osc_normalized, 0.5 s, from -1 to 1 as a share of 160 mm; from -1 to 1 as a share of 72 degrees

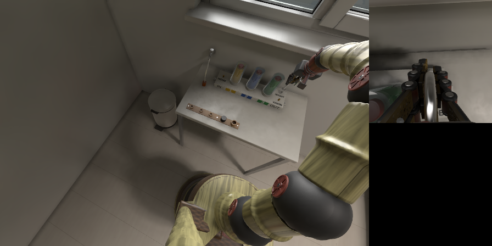R 742 -166 860, 43 -6 -90, -14 -99 0, 8. Base. Camera 33 209 1504, 41 13 -90, 31 -95 0

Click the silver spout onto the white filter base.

[0.005, -0.002, 0.001, 0.000, 0.000, 0.000, 0.99, 0.000, 0.000, 0.000]
